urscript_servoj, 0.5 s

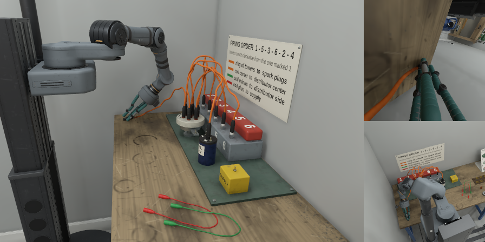R joints 4 -50 86 73 24 67 32, 296 311 24, -68 11 -72, -51 -79 35, 21. Torso joints 942. Base. Camera 174 -991 515, 29 88 -37, 95 -31 3
servoj([0.0758, -0.8739, 1.5034, 1.2806, 0.4190, 1.1753, 0.5603])
rq_move(212)
set_torso([0.942])
set_base([0.000, 0.000, 0.0000])

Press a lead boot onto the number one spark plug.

servoj([0.0818, -0.8814, 1.4853, 1.2970, 0.4193, 1.1762, 0.5617])
rq_move(235)
set_base([0.000, 0.000, 0.0001])
